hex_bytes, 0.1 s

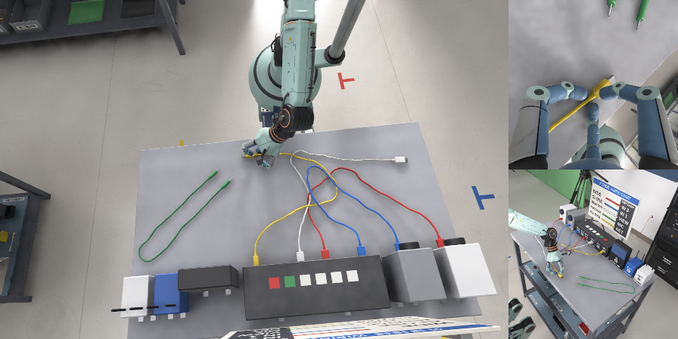R -60 942 448, -49 87 -1, -47 -25 85, 21, tips 0 -19 132, 16 9 133, -16 9 133. Base. Camera 948, -6 92 39, 100 7 0

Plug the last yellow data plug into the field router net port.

800800800800800800DD380080F80B7F37F37FE80D7F47FF800800800
